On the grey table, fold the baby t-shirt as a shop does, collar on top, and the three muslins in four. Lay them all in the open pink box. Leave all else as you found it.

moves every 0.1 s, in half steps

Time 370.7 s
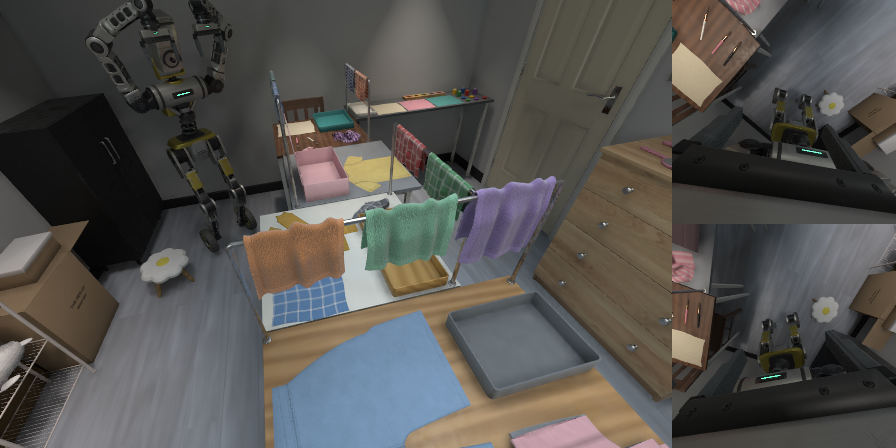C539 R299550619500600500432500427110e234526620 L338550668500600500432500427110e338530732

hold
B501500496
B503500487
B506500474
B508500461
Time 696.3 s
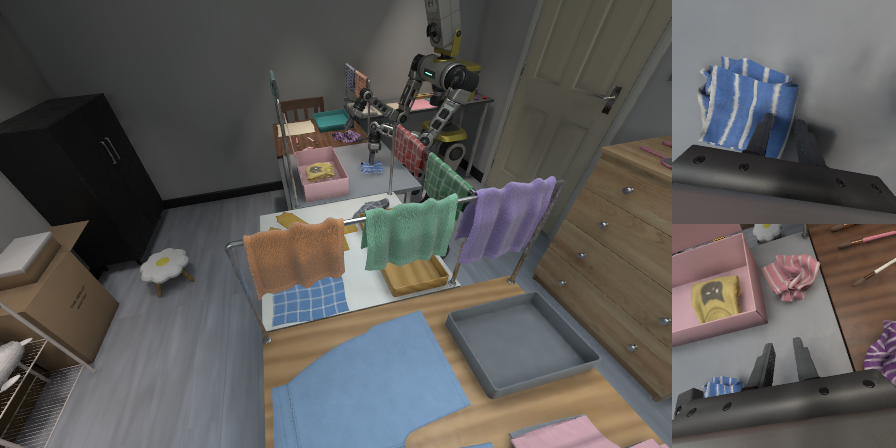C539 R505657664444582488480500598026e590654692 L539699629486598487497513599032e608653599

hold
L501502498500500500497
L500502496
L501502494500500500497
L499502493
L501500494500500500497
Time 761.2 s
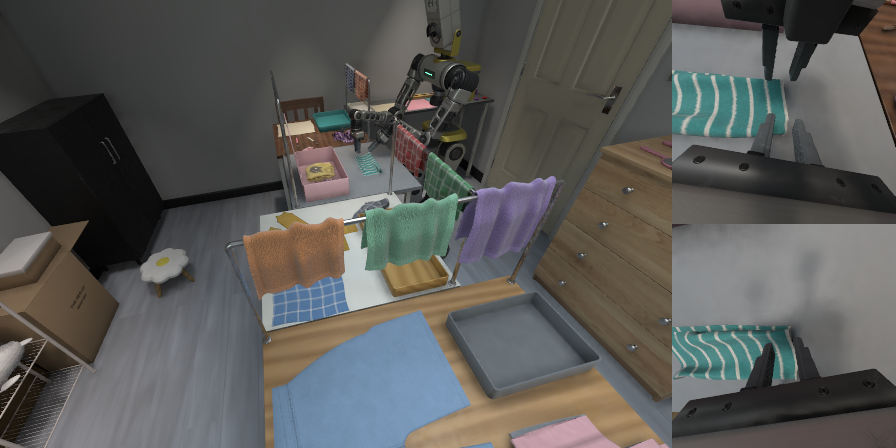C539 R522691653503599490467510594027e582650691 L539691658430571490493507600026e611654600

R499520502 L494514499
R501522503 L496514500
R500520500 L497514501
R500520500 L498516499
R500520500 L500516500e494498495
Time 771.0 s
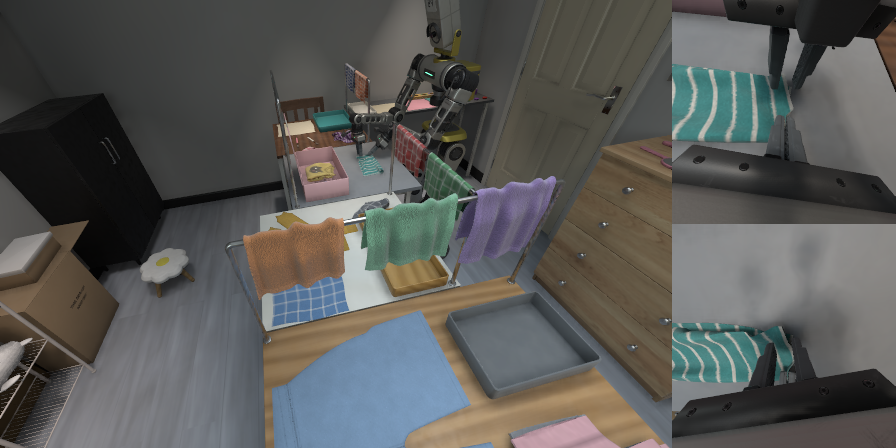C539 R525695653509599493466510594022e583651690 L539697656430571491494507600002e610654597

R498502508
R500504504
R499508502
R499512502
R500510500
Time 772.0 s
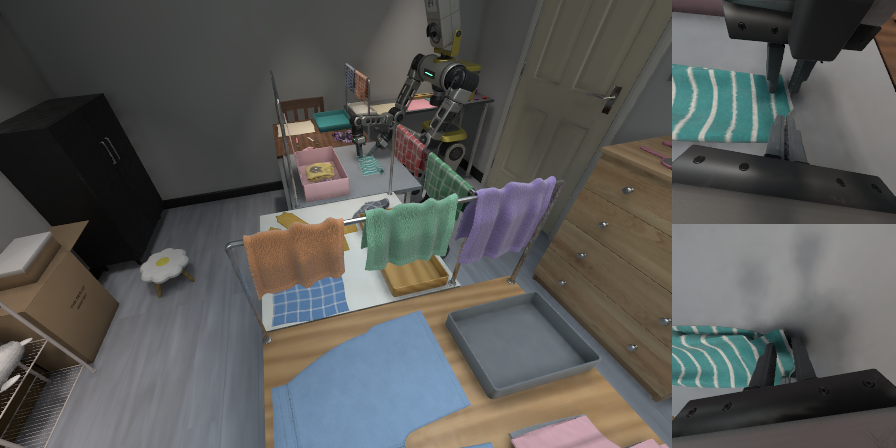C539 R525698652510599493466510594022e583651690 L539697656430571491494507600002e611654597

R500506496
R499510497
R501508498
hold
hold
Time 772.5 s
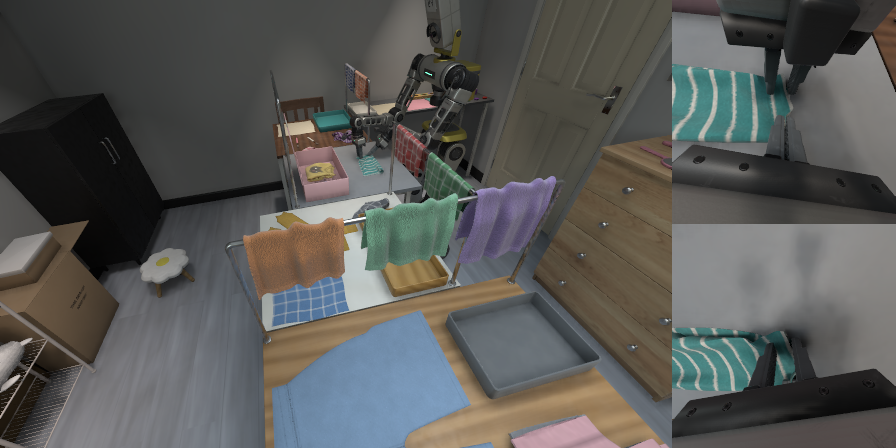C539 R525699651509599493466510594022e583651690 L539697656430571491494507600002e611654597

R500504500497500496500
R501504498493500496500
R501504498493500496500
R503506499495500497500
R503506499496500498500
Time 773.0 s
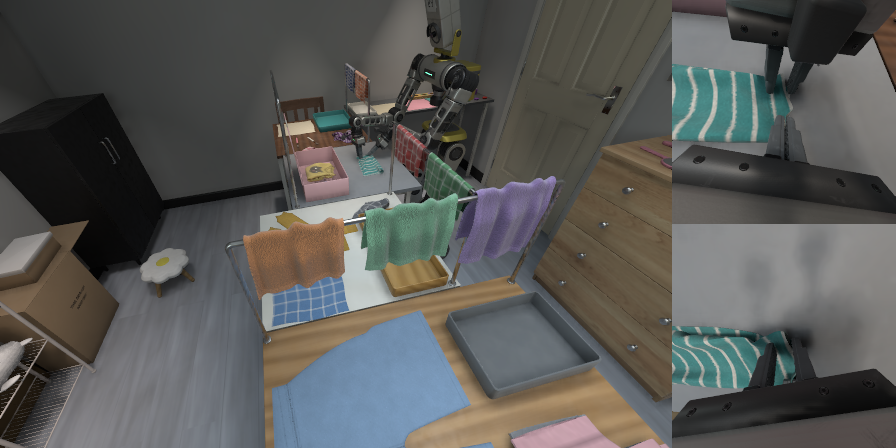C539 R525699651511599488467515593022e583651690 L539697656430571491494507600002e611654597

hold
hold
R503506499498500499497
R504506497498500499508
R504506497499500497497
R504508496
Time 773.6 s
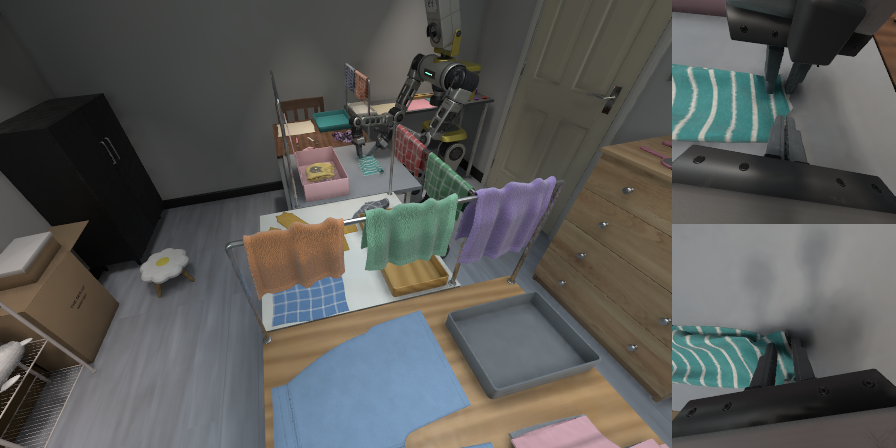C539 R525699651511599488467515593017e583651690 L539697656430571491494507600002e611654597

R504508496498500499497
R504508493
R504508496500500500497
R505508494
R505508494499500497497
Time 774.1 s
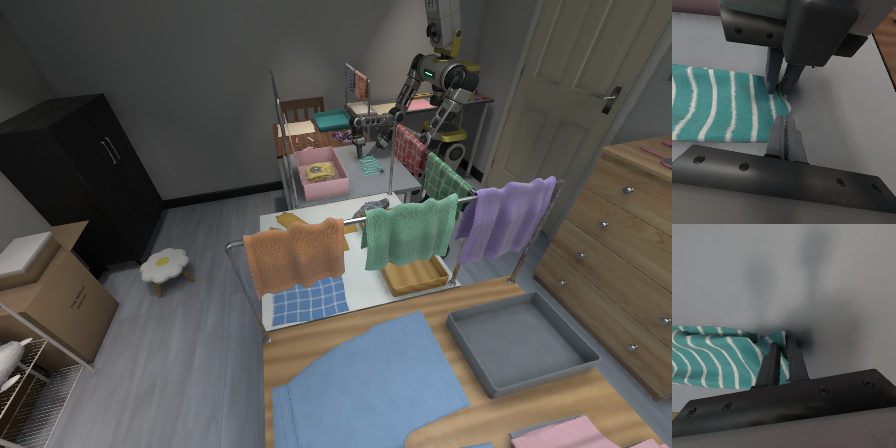C539 R526699650511599488467515593012e584651689 L539697656430571491494507600002e611654597

hold
R504508497
hold
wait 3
R504508497498500499497
hold
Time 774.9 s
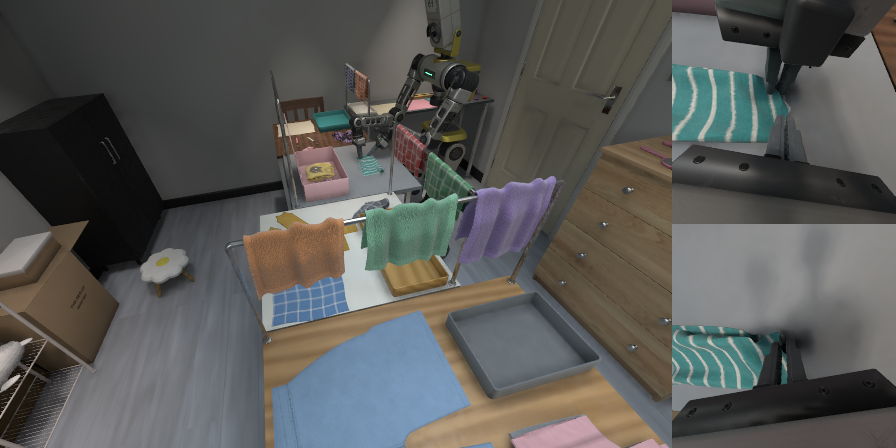C539 R526699650511599487467516593008e584651689 L539697656430571491494507600002e611654597

hold
hold
R503508499501498498497
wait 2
R504500497 L499494497
R502492496502500501500 L500488496
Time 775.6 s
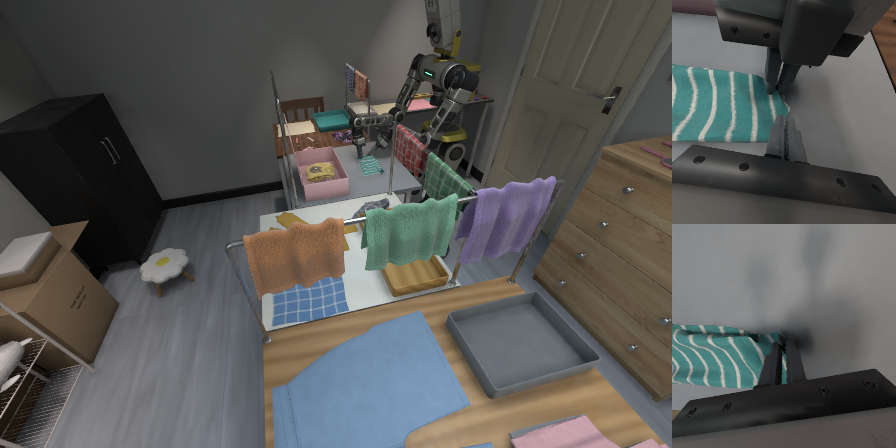C539 R526699649512599488467516593007e583651689 L539697656430571491494507600002e611654597

R500480496 L500482496
R500472496502500501500 L501476494501500503500
R500470496501500503500 L502476492
R500470496503500504500 L501478494502500501500
R500476496 L502480496502500501500
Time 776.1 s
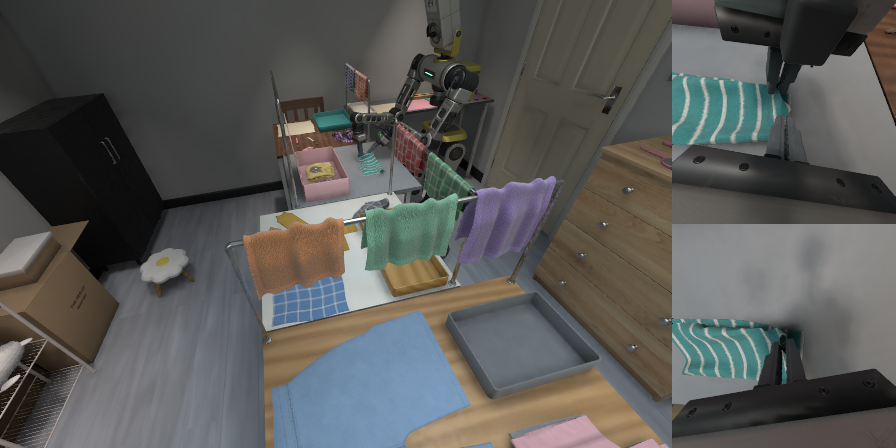C539 R526692648509599489467513593007e583650688 L539691654429570492494506600002e611654594

R499482497 L502486496
R499490497 L499494497
hold
R500500500 L500500500
hold
R500500500502502501500
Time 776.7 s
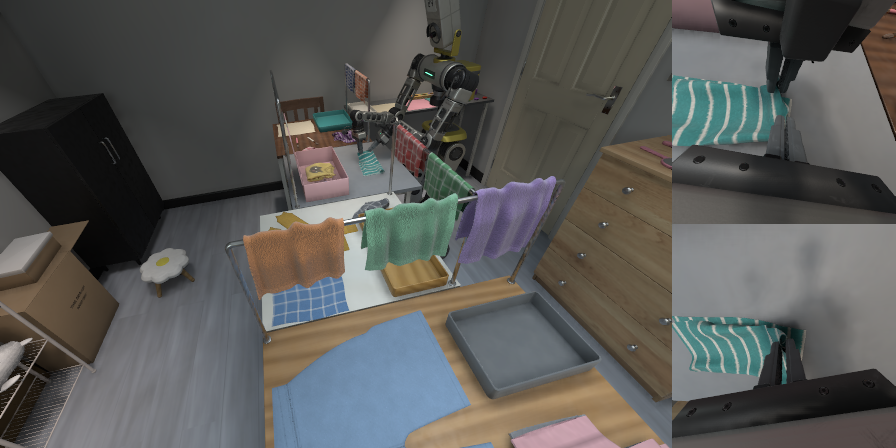C539 R526689647509599490466513593007e583650687 L539689653429570492494506600002e611654594

hold
R501500498500500500500 L500498500
R501496498 L501496498502500501500
R500490496502500501500 L502490492
R500484491501500503500 L503484486501500503500
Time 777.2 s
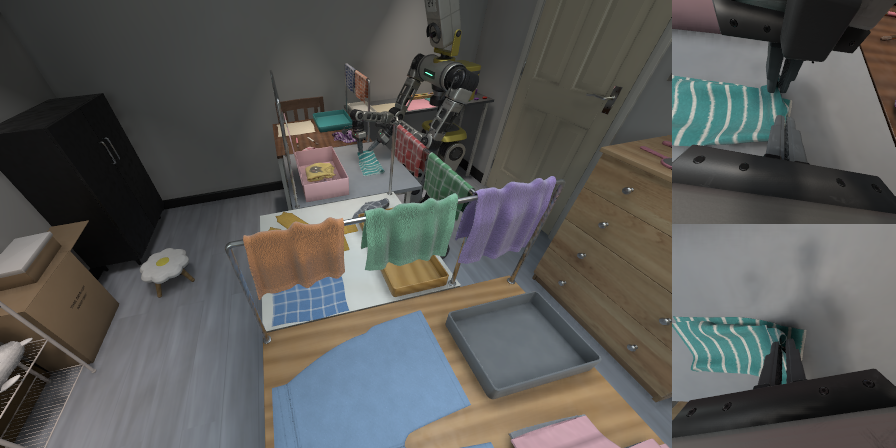C539 R526688647509599491467512594007e582650687 L539688653428569493494505600002e611654593

R502480487500500504500 L504480484503500504500e500498478
R504478484503500504500 L505478480503500504500e499498475
R505478482503500504500 L505478478
R503480481 L505482478501500503500
R501482480501500503500 L505484478503498504500
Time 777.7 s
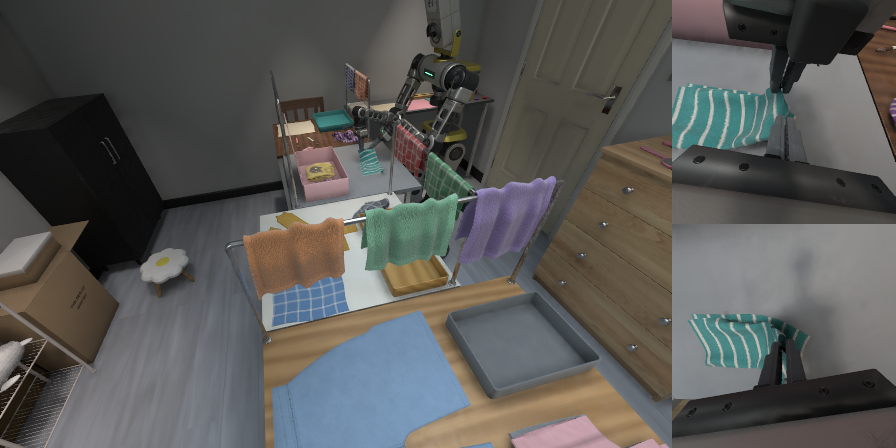C539 R527683643505600492467510594007e582649684 L541682647426567494494503600002e612654586

R502486479 L505486476
R505488478501500503500 L506488474502500501500
R505490478 L506490474
R504490475501500503500 L505490473502500501500
R503490472 L506490471
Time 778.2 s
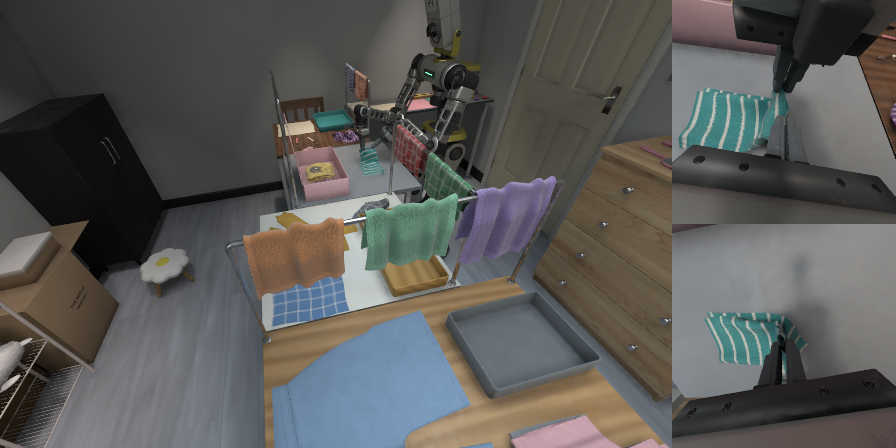C539 R528679636503600493467508594007e582647680 L542678640425566495494501600002e614654579

R503492472502500501500 L508494471502500501500
R505494473502500501500e494492490 L507496472
R505496478e492494498 L505496478
R502498487e492496503 L503498486
R501500494e494498504 L501500494
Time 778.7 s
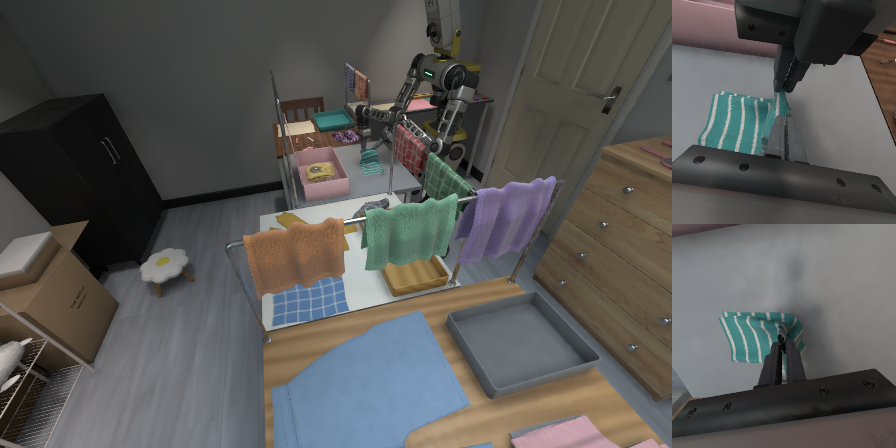C539 R529678630503600494467507594007e580645678 L544677634425566495494500600002e617653573

Re496500503 L501500498
hold
hold
R501500494 L501500494
R502502487e493496501 L504502488
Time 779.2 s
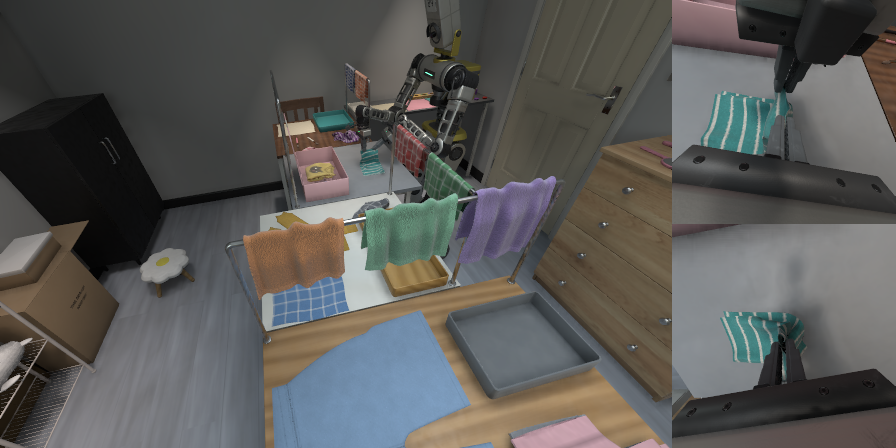C539 R529678629503600493467507594007e580645678 L544677632425566495494500600002e617653572

R503504477e485492504 L506506479e505494476
R503508472e482488500 L506508471503500499500
R505512469501500498500e485486495 L506512467
R506514467e490488488 L508516466501500498500
R506516467e491488487 L507516468501500498500
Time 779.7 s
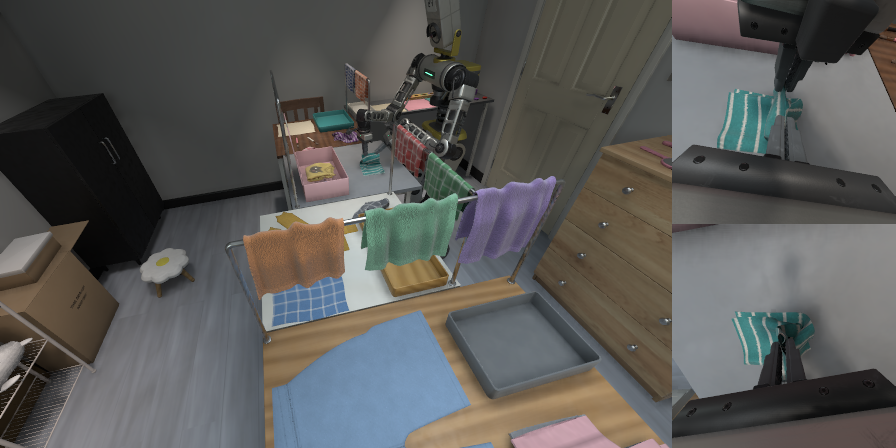C539 R531681621504600494467507594007e576642677 L545680624425567496494499600002e621651564

R505518469501500498500e488486489 L506518470504500497500
R504522471e489486486 L507524472
R505526473503500499500e492486485 L507528472502500496500
R505528478e490486488 L505528476
R503530481e494490490 L504530479501500498500
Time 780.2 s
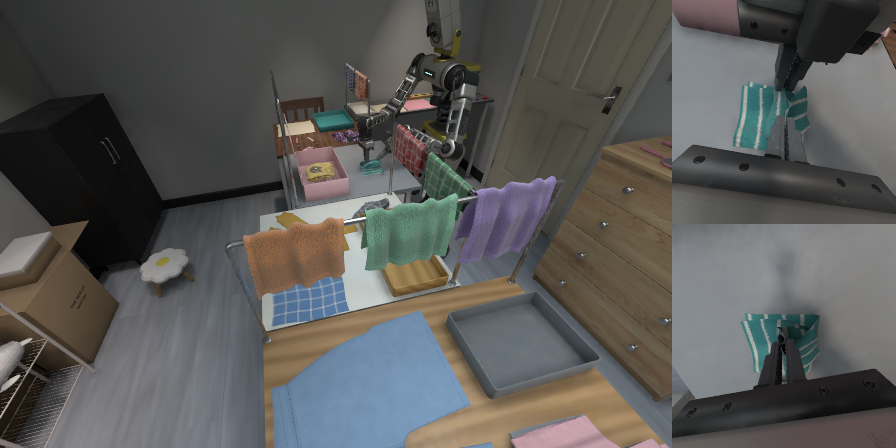C539 R532688613505600496467505594007e573638673 L547687617427568497494497600002e625649558

R501530485500500500500e499494488 L503532486501500498500
R502528487 L504530488502500496500
R501522494 L504522493
R499514497 L501514498
R501508498
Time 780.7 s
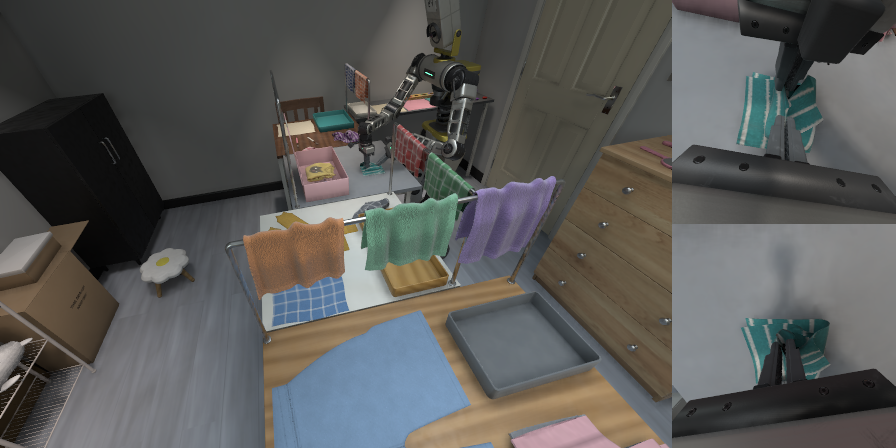C539 R533694611505600496467505594007e574637671 L547693615428569498494496600002e627649556

L502502501
R500500500
hold
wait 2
R498500499500500500518 L500500500498500499524
hold
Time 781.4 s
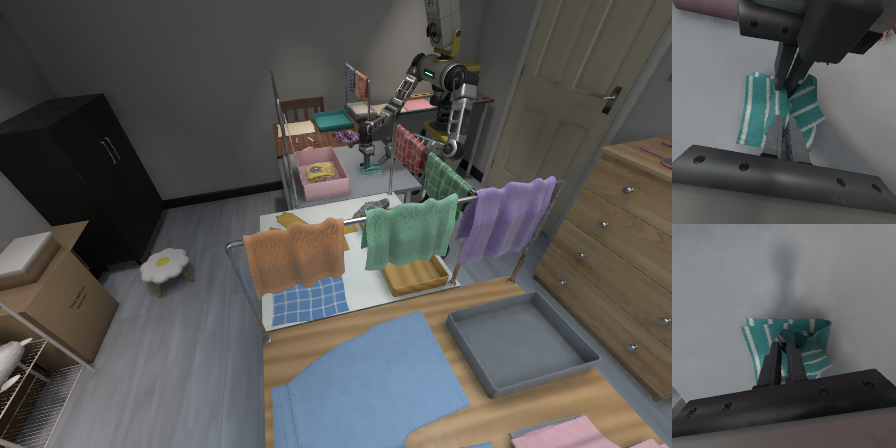C539 R532694611505600496467505594022e574637670 L548693615428569498494497600023e627649556

L500498500500500500500
hold
hold
hold
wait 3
Re484494514
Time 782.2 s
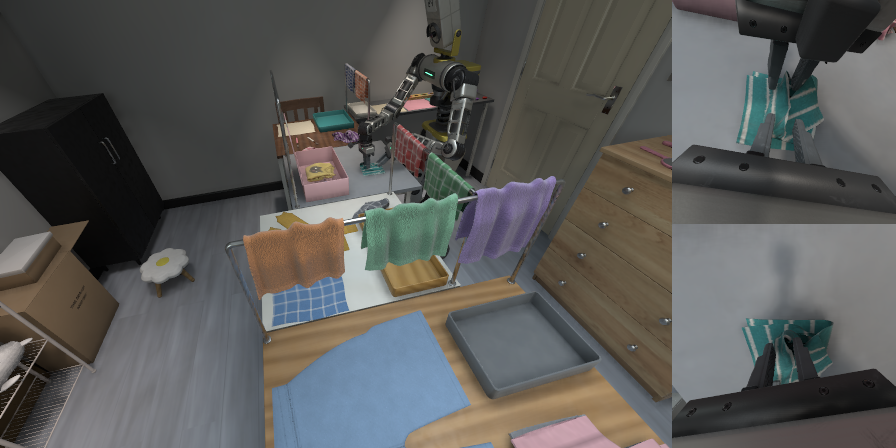C539 R533694611505600496467505594025e574637670 L548693615428569498494497600026e627649556

Re470488523
Re467482521
Re468478520
Re469476518
Re472476515
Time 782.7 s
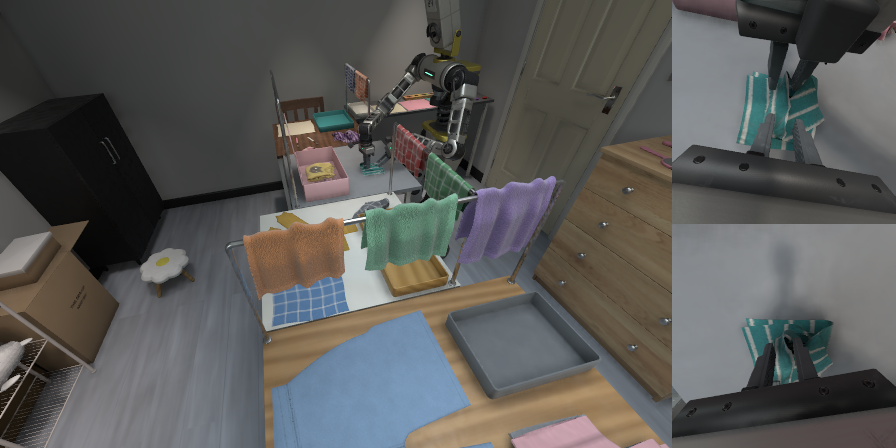C539 R533694611505600496467505594025e565632676 L548693615428569498494497600026e627649556

Re471472512
Re472470511
Re474470507
R501500498 L499500497
R503500495e495490497 L500500496
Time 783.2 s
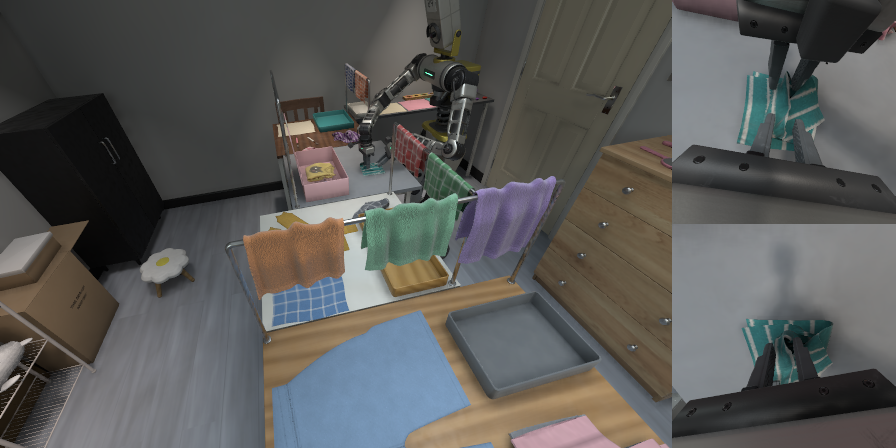C539 R533694611505600496467505594025e559625678 L548693614428569498494497600026e627649556

R504502488498500499500 L501500489
R502500483497500501500 L503502481498500499500
R503500477497500501500 L504504475496500500500
R505502473496500500500 L505502473496500500500
R506500471496500500500 L506500471
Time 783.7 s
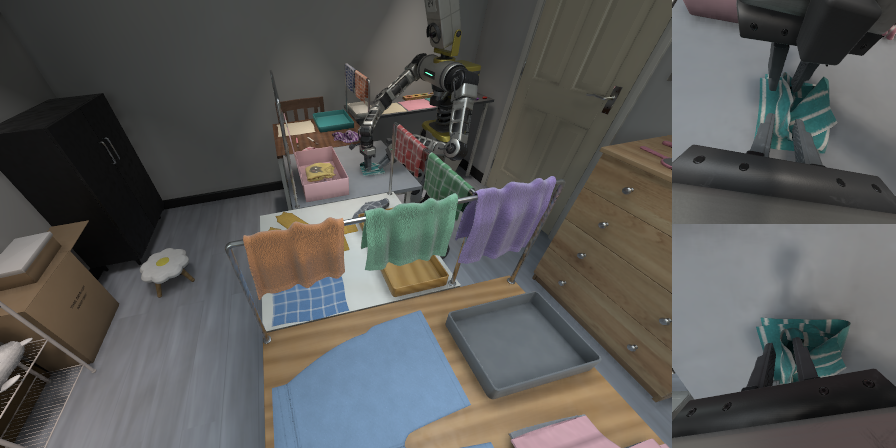C539 R534695605505600493467508594025e560624674 L548693608428569496494499600026e629647553

R506500471496500500500 L506502470498500499500
R505498469495500502500e505488476 L508500471497500501500
R505498469 L506498470497500501500
R505498473497500501500 L506498470498500499500
R505496476496500500500 L506498474498500499500
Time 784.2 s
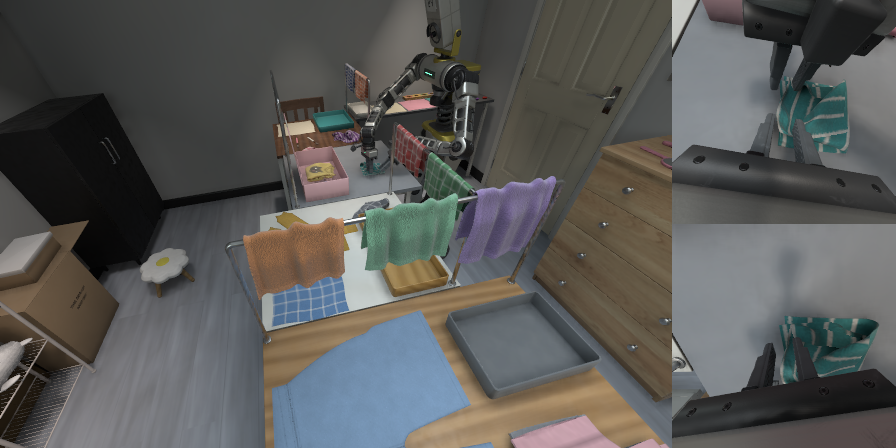C539 R535694597504599490467511594025e562622666 L550693600428570495494501600026e632643547

R504492484495500502500 L506494479
R502486487495500502500 L505488480497500501500e501484480
R502480492 L506482483
R502474492497500501500 L505476485498500499500
R501472494497500501500 L506472488
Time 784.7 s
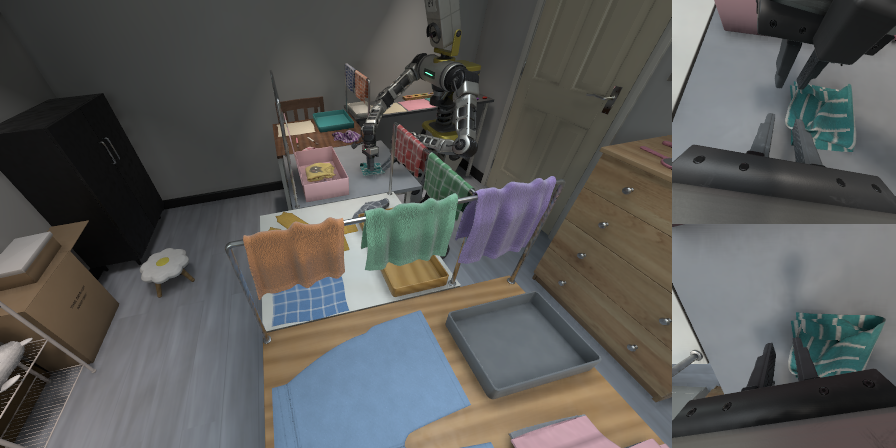C539 R536689594503599486467514593025e561621667 L552688595428570494494503600026e634639542

R500470496 L505472491
R501476498498500499500 L504478496
R500484500 L501484498
L500492500
R500498500
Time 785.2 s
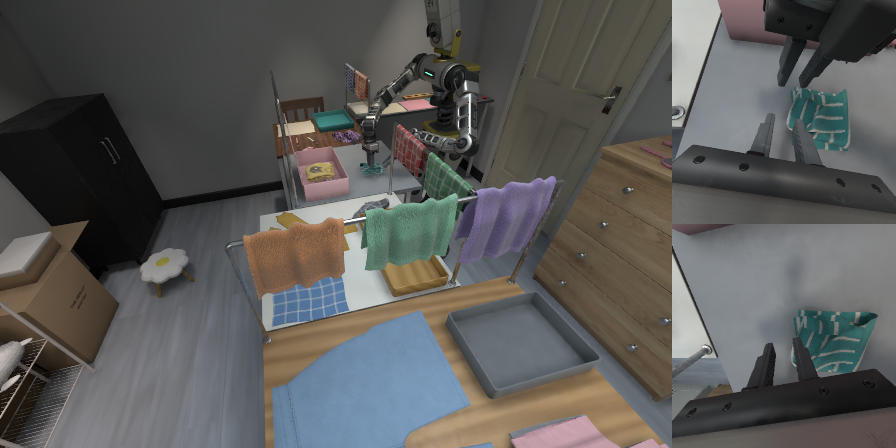C539 R536684594504599485467515593025e560620669 L553684594428570494494503600026e634637540

L500500500
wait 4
R502498496498498499500
R507494495496494500500
R512490490493490501500e504514509
R513484487489488504500e510524512
R513478484484484505500e511532514
